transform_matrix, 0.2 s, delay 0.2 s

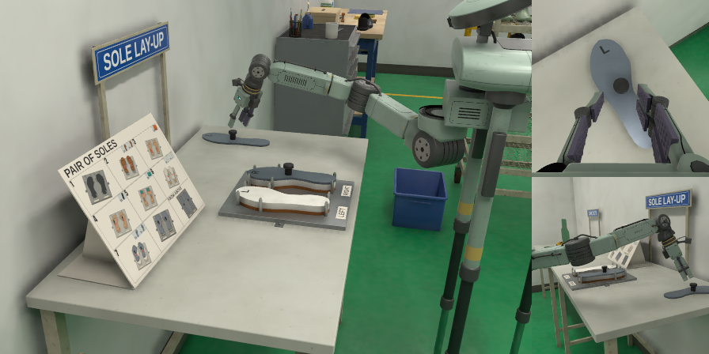R 913 -301 85, 39 -24 -89, -52 -86 0, 51. Base. Camera 353 1550 712, 22 -89 -40, -97 -24 1
matrix: 0.760 -0.518 0.393 0.913 -0.460 -0.856 -0.237 -0.301 0.458 -0.001 -0.889 0.085; gripper: 0.051
base: 0.000 0.000 0.000

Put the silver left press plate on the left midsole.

matrix: 0.757 -0.517 0.399 0.918 -0.458 -0.856 -0.241 -0.304 0.466 -0.001 -0.885 0.083
